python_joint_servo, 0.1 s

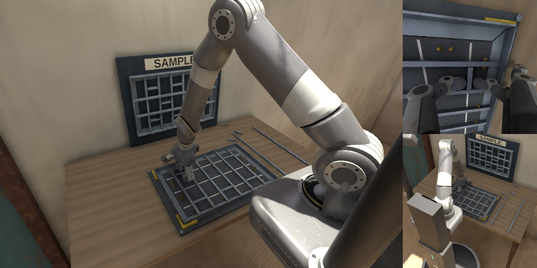R joints -27 45 -7 113 7 14 6, 560 172 16, 17 1 -98, 98 4 18, 14, tips 0 -20 156, 30 102 174, 0 17 160, -30 98 175. Torso joints 809. Base. Camera -110 457 680, 74 -41 -53, -47 -88 3
arm.servo_j([-0.467, 0.791, -0.129, 1.981, 0.131, 0.241, 0.099])
arm.gripper.move(0.014)
arm.move_thumb(0.000, -0.020, 0.156)
arm.move_index(0.030, 0.102, 0.174)
arm.move_middle(0.000, 0.017, 0.160)
arm.move_ring(-0.030, 0.098, 0.175)
torso.move(0.809)
base.move(0.000, 0.000, 0.000)

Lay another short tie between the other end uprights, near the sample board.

arm.servo_j([-0.468, 0.783, -0.131, 1.987, 0.129, 0.241, 0.099])
arm.gripper.move(0.017)
arm.move_thumb(0.000, -0.023, 0.158)
arm.move_index(0.030, 0.105, 0.172)
arm.move_ring(-0.030, 0.098, 0.174)
